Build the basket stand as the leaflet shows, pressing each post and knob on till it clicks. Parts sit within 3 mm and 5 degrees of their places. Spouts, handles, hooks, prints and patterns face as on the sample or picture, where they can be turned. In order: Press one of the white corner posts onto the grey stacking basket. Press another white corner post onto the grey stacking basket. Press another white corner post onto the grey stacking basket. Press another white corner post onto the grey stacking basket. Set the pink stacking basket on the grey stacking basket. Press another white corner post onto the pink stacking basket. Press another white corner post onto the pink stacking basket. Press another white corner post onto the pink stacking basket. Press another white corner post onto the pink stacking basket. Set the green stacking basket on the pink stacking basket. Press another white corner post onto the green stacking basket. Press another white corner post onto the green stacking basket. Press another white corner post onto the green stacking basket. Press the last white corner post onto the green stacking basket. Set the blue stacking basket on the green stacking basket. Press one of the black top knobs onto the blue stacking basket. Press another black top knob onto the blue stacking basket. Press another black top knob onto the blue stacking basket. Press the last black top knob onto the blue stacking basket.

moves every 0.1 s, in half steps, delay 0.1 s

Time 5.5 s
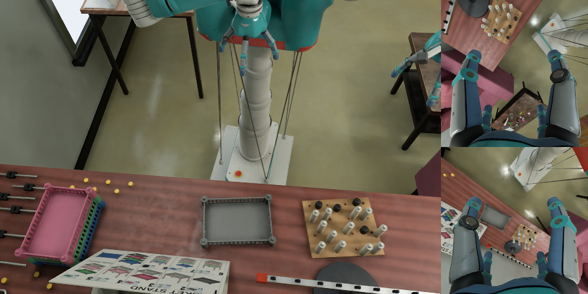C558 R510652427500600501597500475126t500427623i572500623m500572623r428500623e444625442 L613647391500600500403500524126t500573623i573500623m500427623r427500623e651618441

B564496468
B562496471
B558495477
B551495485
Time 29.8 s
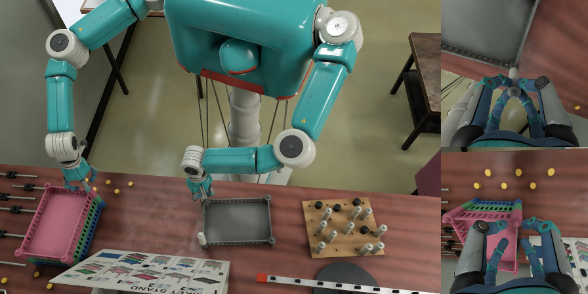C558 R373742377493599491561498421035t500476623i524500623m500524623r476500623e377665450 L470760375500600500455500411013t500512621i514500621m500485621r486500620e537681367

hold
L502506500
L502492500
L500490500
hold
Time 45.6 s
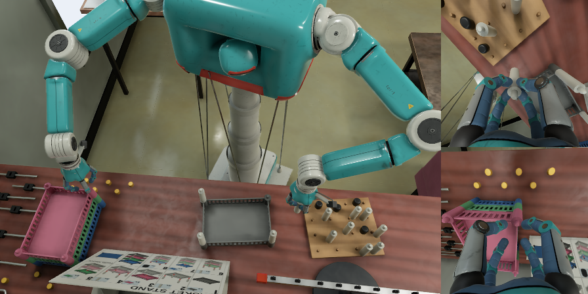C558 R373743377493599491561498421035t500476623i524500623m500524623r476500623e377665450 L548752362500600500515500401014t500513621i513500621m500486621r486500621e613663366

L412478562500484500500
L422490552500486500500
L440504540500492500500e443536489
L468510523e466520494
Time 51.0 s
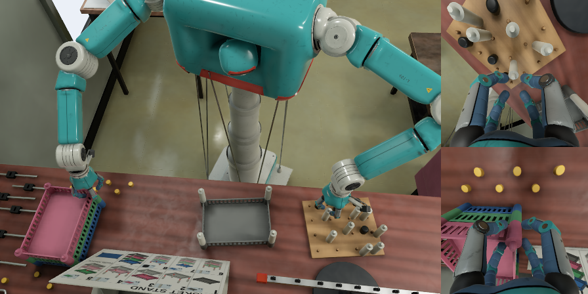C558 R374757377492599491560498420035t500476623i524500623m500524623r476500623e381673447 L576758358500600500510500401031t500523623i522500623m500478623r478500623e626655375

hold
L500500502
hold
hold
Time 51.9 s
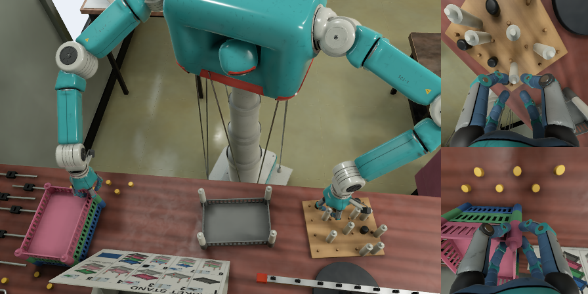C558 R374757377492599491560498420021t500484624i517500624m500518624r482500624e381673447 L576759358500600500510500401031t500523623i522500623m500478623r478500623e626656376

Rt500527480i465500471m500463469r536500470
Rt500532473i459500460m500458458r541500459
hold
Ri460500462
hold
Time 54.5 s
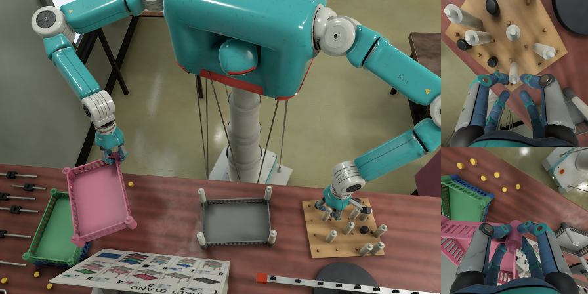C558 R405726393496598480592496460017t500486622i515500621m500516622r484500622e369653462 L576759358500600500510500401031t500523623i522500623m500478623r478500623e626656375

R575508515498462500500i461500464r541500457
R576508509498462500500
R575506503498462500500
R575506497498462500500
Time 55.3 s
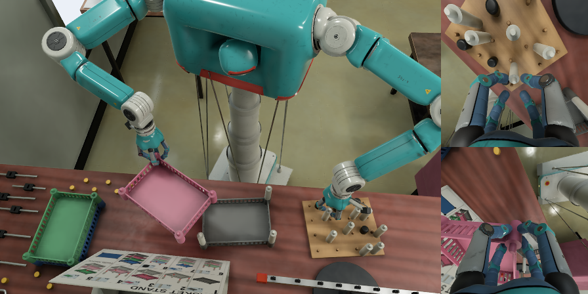C558 R437731393507598481598496517017t500486622i515500621m500516622r484500622e377660447 L576759358500600500510500401031t500523623i522500623m500478623r478500623e626655375

R568506470498462500500
R569506469498462500500
R567506466498462500500
R566506464496462499500
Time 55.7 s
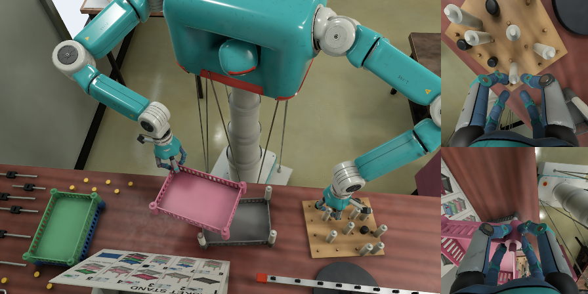C558 R452733387512598484589496545017t500486622i515500621m500516622r484500622e386663436 L576759358500600500510500401031t500523623i522500623m500478623r478500623e626655375

R562508461496462499500i461500465m499458457
R560512460498462500500
R555520465498470500500
R545524473498480500500
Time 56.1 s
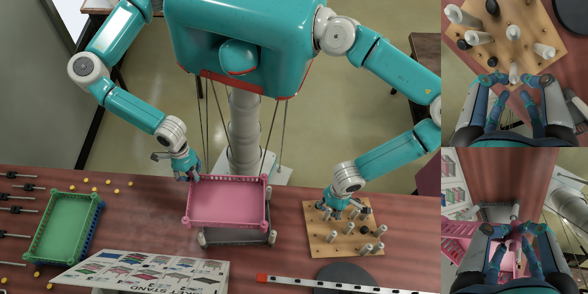C558 R465737378516598488574496568017t500486622i515500621m500516622r484500622e398665426 L576759358500600500510500401031t500523623i522500623m500478623r478500623e626655375

R524518485
R507508495498498498500
hold
hold
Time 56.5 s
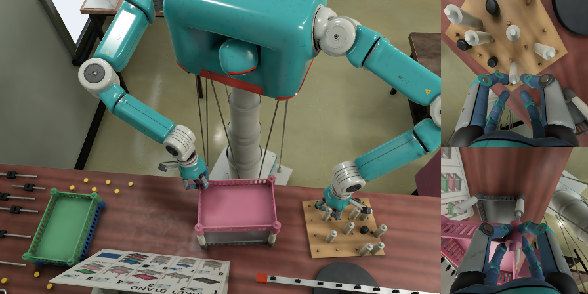C558 R470741375516598489569497572017t500486622i515500621m500516622r484500622e405668422 L576759358500600500510500401031t500523623i522500623m500478623r478500623e626656375

R502496502
Rt500530476i461500466m499458457r541500456
R500500502499500496500
R497514503
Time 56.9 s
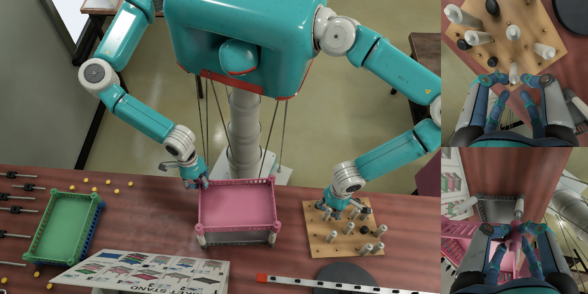C558 R470741375516598489569497572017t500486622i515500621m500516622r484500622e405668422 L576759358500600500510500401031t500523623i522500623m500478623r478500623e626656375

R495526505499502496500
R495524503
R498514502
R502508502500500498500
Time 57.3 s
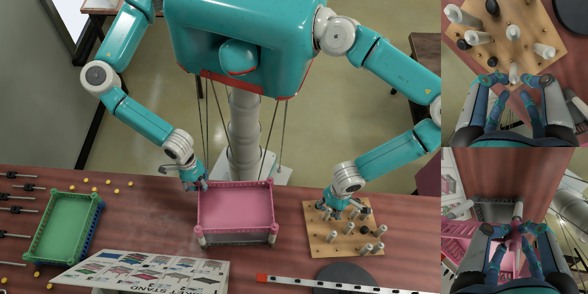C558 R469746375518598489570495571017t500486622i515500621m500516622r484500622e405671423 L576759358500600500510500401031t500523623i522500623m500478623r478500623e626656375

R502508502
R500510500500500500500
R500510500500500502500
R502508502501500504500
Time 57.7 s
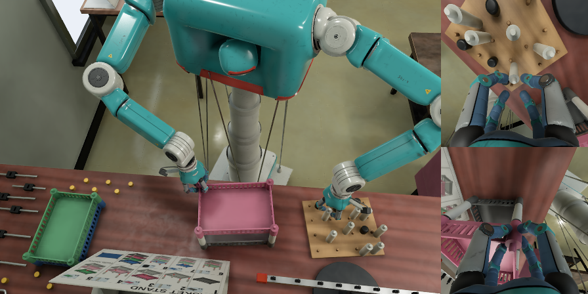C558 R469749375517598490570495571017t500486622i515500621m500516622r484500622e406672423 L576759358500600500510500401031t500523623i522500623m500478623r478500623e626656375

R502504502503500505500
hold
hold
Ri461500467m499458457
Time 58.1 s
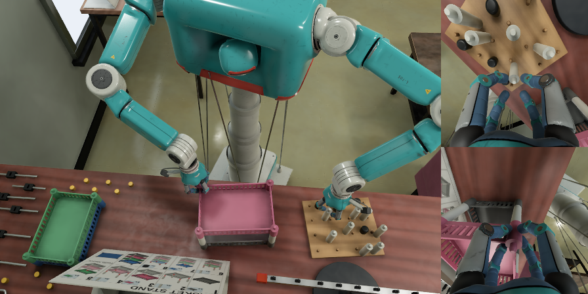C558 R469750375514599492570496571017t500486622i515500621m500516622r484500622e409673422 L576759358500600500510500401031t500523623i522500623m500478623r478500623e626655375

Rm499458457
Rm499458457r541500456
Rm499458457
R500498502m499458457
R500500502m499458457
Rm499458457
Rm499458457
Rm499458457
Rm499458456
R500500502502500500500t500517490i477500487m499473482r527500482 L500506502
Rt500501500i499500500m500499500r501500500 L502522502
Rt500499500i501500500m500501500r499500500 L502534500
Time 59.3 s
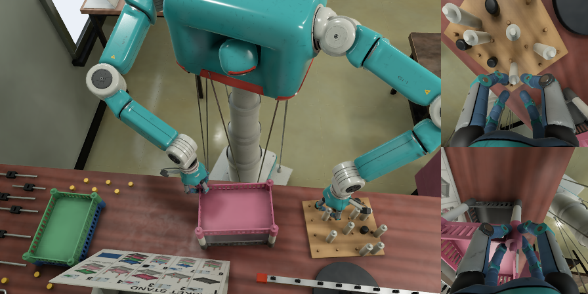C558 R469750375514599493570495571018t500485622i515500621m500516622r484500622e409673422 L576760358500600500510500401031t500523623i522500623m500478623r478500623e626656375

R500500502t500498500i502500500m500502500r498500500 L502538500
Rt500497499i503500499m500502499r498500499 L500528500
Rt500495500i505500500m500505500r496500500 L500512502
Rt500494501i506500501m500505500r495500500
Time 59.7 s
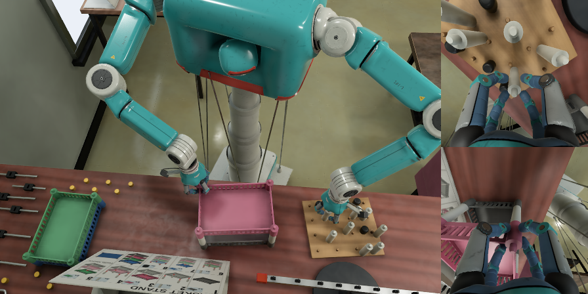C558 R469750375514599493570495571024t500482622i518500622m500519623r481500622e409673422 L576767358500600500510500401031t500523623i522500623m500478623r478500623e624661374

hold
hold
Ri501500501r499500501
Ri501500501
R502496500t500499500
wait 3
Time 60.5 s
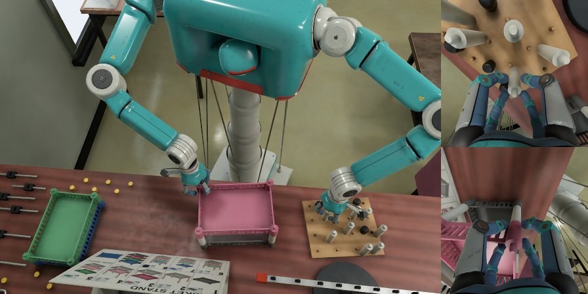C558 R469750375514599493570495571035t500476623i524500623m500524623r476500623e409673422 L576768359500600500510500401031t500523623i522500623m500478623r478500623e624662374

Lt500492500i492500500m500507500r508500500
Lt500494499i495500499m500504499r505500499
Lt500484492i478500489m500522489r522500489
Lt500495500i495500500m500504500r504500500
Lt500497499i495500498m500504498r505500498
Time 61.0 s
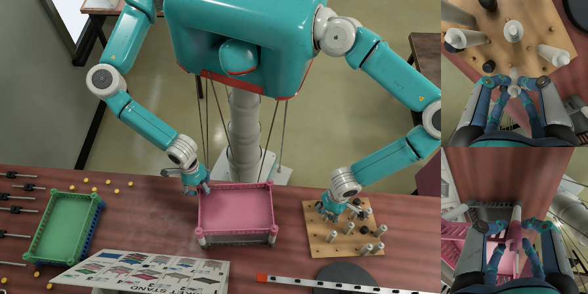C558 R469750375514599493570495571035t500476623i524500623m500524623r476500623e409673422 L576768359500600500510500401017t500515622i515500621m500484621r485500621e624662374

Lt500484490i476500484m500523485r524500485
Lt500472477i462500465m500538466r538500465
Lt500470474i460500460m500540461r540500460
Lt500471475i461500461m500539462
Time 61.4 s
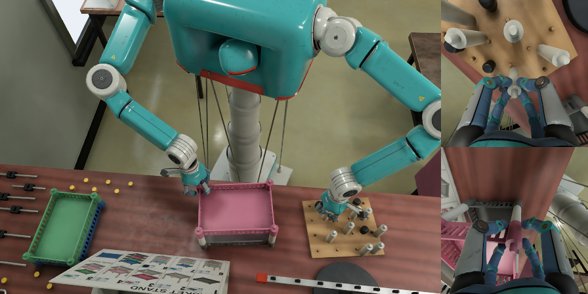C558 R469750375514599493570495571035t500476623i524500623m500524623r476500623e409673422 L576768359500600500510500401014t500513621i514500621m500486621r486500621e624662374

Lt500471476r539500462
hold
hold
R500472500 L500480500
R498444500500502502500 L500458500
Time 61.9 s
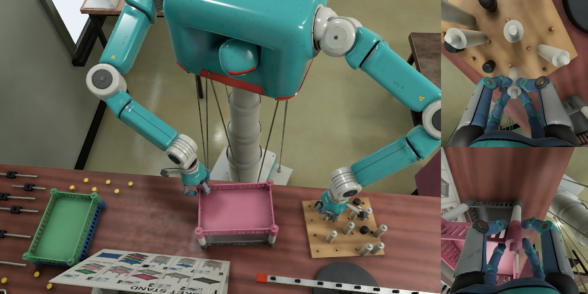C558 R469750375514599493570495571035t500476623i524500623m500524623r476500623e409673422 L576767359500600500510500401014t500513621i514500621m500486621r486500621e624662374

R492428500500508500500 L502432500
R481426504500516500500e469454501 L502410502
R458440503500526500500 L498394502
R440462503500534500500 L492388500
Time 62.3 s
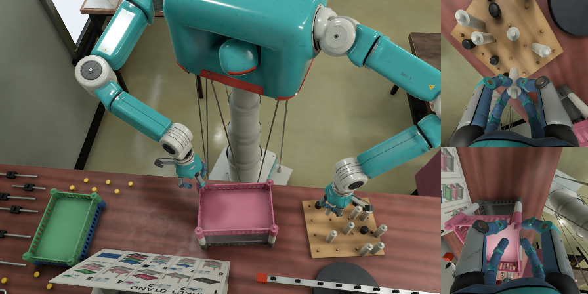C558 R466735375513599491576496565035t500476623i524500623m500524623r476500623e404665422 L576752358500600500510500401014t500513621i514500621m500486621r486500621e627653376

R430488502502538500500 L470396495
R426504502502538500500 L445410491
R426512502500538500500 L419434486
R425514503500538500500 L402458480e447522443
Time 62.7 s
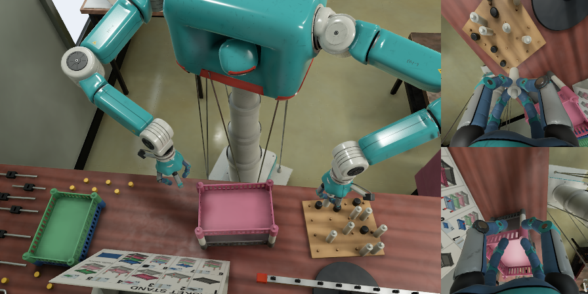C558 R451734375510599489591496542035t500476623i524500623m500524623r476500623e395662427 L568731357500600500510500401014t500513621i514500621m500486621r486500621e628642377

R425516503502538500500 L394472478e429528435
R426516502502538500500 L392476479e420530437
R428514502502538500500 L391478481
R427512504500538500500 L392478479
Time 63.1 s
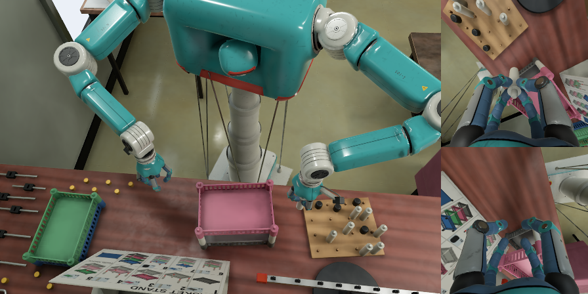C558 R434737376506599488599495514035t500476623i524500623m500524623r476500623e387663435 L545725352500600500510500401014t500513621i514500621m500486621r486500621e615647364

R425514503500538502500 L391478481
R425514503502538502500 L391478481
R427516504502538500500e483500523 L392478479
R427514504500538500500 L392478479
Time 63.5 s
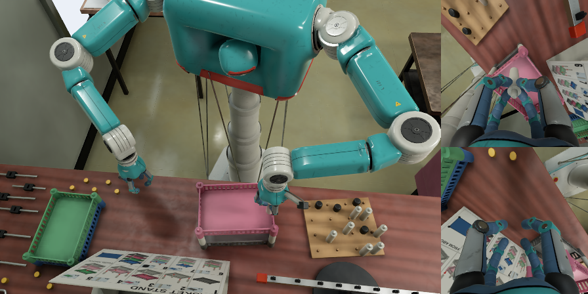C558 R418741376502599487599496485035t500476623i524500623m500524623r476500623e382665441 L521721347500600500510500401014t500513621i514500621m500486621r486500621e594653354

R425514503500538500500 L392478479
R425514503502538500500 L391478481
R427514504502538502500 L393478482
R427514504500538502500 L394480480
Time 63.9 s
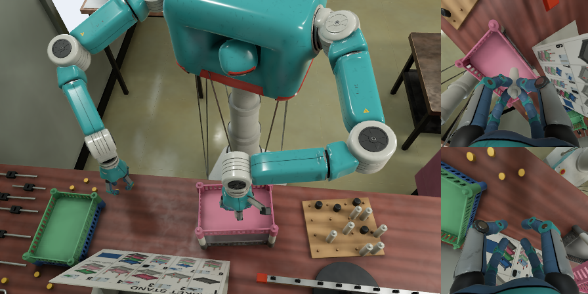C558 R402745376498599488591496458035t500476623i524500623m500524623r476500623e379665445 L498717343500600500510500401014t500513621i514500621m500486621r486500621e572654350

R428514502500538500500 L392484479
R428514502500538500500 L395492482
R427516504502538502500 L421516486
R429518504502536502500 L451536491
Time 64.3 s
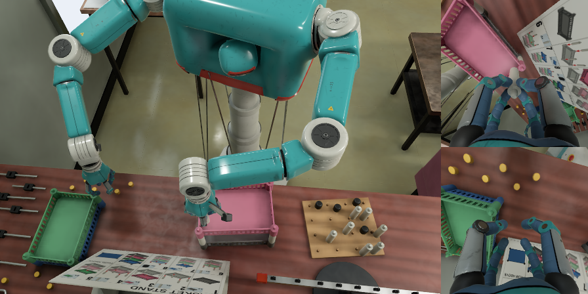C558 R386749377495599489575497434035t500476623i524500623m500524623r476500623e378667448 L475716338500600500510500401014t500513621i514500621m500486621r486500621e548654353

R440524503500528500500 L479532495
R454530504500518500500 L494514499500498502500
R474524504 L500502500
R492510500
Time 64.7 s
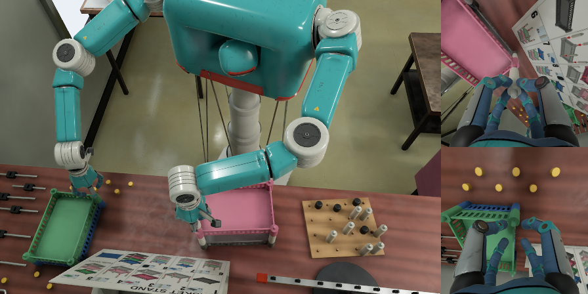C558 R374755377493599492562498421035t500476623i524500623m500524623r476500623e380671448 L470721337500600500511500401014t500513621i514500621m500486621r486500621e539657356

R500502500
R502500502500502500500
R502498502
hold
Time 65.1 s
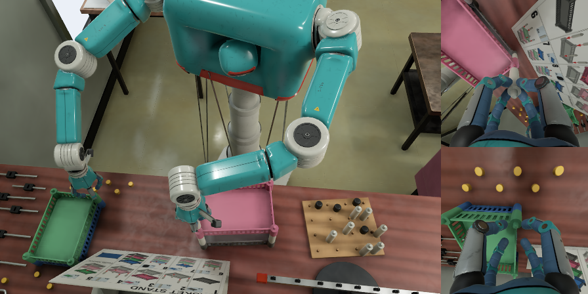C558 R374756377493599491561498421035t500476623i524500623m500524623r476500623e381672447 L470722337500600500511500401014t500513621i514500621m500486621r486500621e539657356

L502500502
L502512498
L501524496
L500524498
L500518502
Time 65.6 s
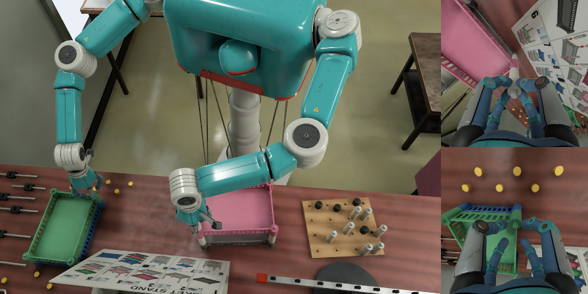C558 R374756377493599491561498421035t500476623i524500623m500524623r476500623e381672447 L471724336500600500511500401014t500513621i514500621m500486621r486500621e539659357

L502516502
L502516502
L502516502
L500516502
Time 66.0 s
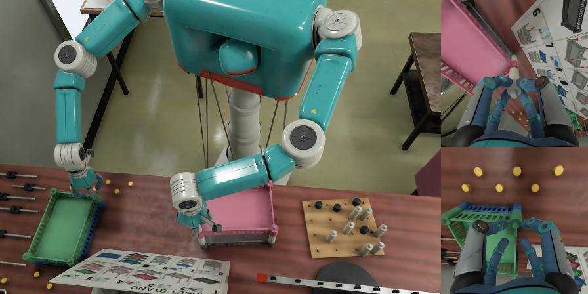C558 R374756377493599491561498421035t500476623i524500623m500524623r476500623e381672447 L470729336500600500511500401014t500513621i514500621m500486621r486500621e538661358

L502520502
L503528503t500472477i462499463r539499461
L503530503
hold
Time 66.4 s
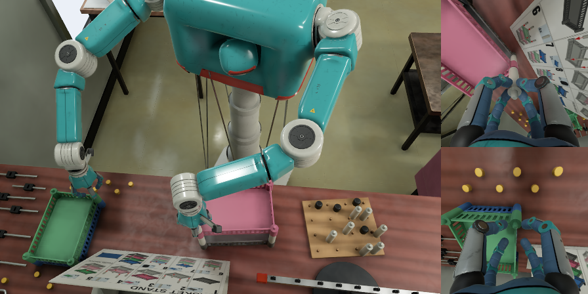C558 R374755377493599491561497421035t500476623i524500623m500524623r476500623e381672447 L470730336499600499511499401013t500513621i513500620m500486620r486500621e538662358

hold
L502508502
L502492502
L500490502
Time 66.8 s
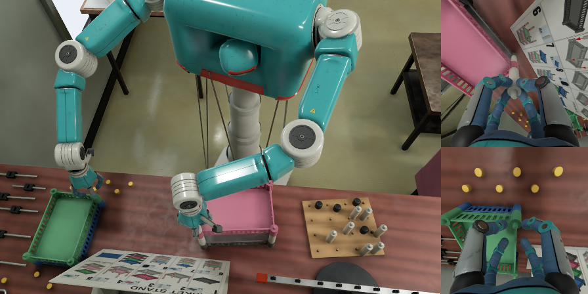C558 R374756377493599491561498421035t500476623i524500623m500524623r476500623e381672447 L470730336500600499511499401013t500513621i513500620m500486620r486500620e538662358

L502490502
hold
hold
hold
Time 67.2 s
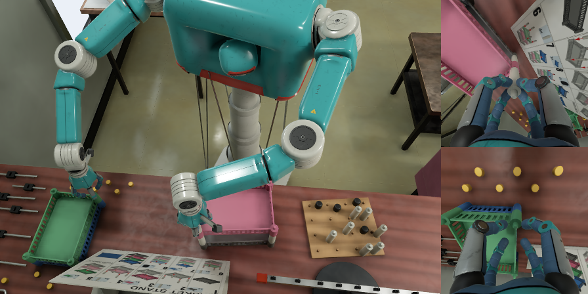C558 R374756377493599491561498421035t500476623i524500623m500524623r476500623e381672447 L470729336500600500511500401013t500513621i514500620m500486620r486500620e538661358

hold
L500500502t500484490i476500484m500524485r524500484
L500502502t500499500i499500500m500501500r501500500
L502502502t500501500i501500500m500499500r499500500
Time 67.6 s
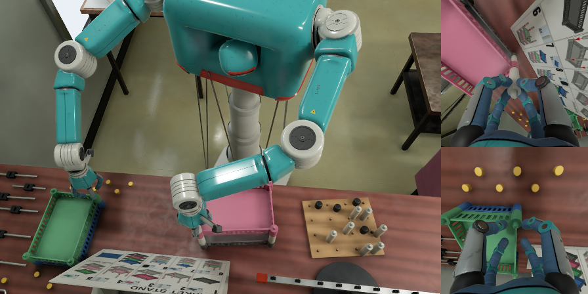C558 R374756377493599491561498421035t500476623i524500623m500524623r476500623e381672447 L470730336500600500511500401014t500513621i514500621m500486621r486500621e538661358

L502500502t500502500i502500500m500498500r498500500
Lt500502499m500498499
hold
Li501500500
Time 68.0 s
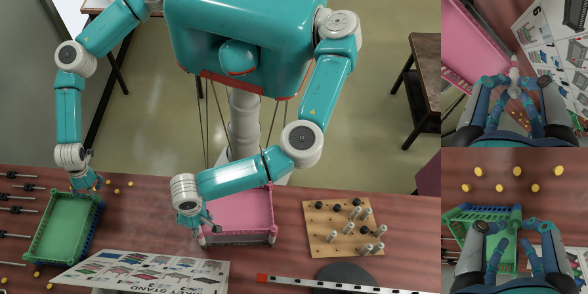C558 R374756377493599491561498421035t500476623i524500623m500524623r476500623e381672447 L470730336500600500511500401020t500516621i517500621m500483621r483500621e538662358

Lm500501500r499500499
L502494502m500501500
L502476502
L504452501
L514432501r501500500
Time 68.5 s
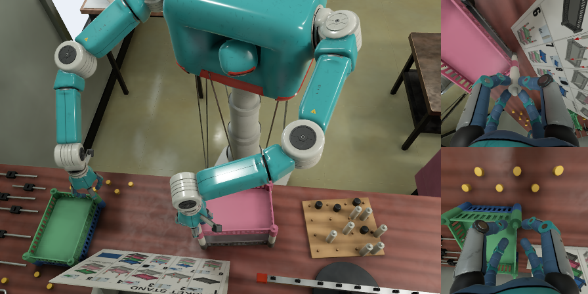C558 R374756377493599491561498421035t500476623i524500623m500524623r476500623e381672447 L470727336500600500511500401021t500517621i517500621m500483621r482500620e538661358

L533426501t500502501i502500500m500498501r498500501
L563452502t500503502i503500501m500496502r497500502
L592488502t500504502i504500501m500496502r496500502
L604520503t500503501i503500501m500496501
